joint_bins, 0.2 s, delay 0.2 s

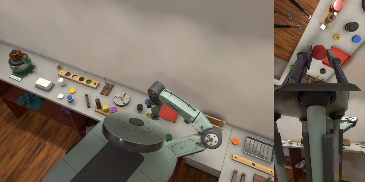R joints 52 114 -52 132 134 -99 -44, 458 116 172, 0 0 -100, 69 72 0, 41. Torso joints 617. Base. Camera -181 -299 1405, 46 39 -80, 64 -77 -1

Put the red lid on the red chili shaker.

88 128 124 118 123 125 161 76 129 128 128 128
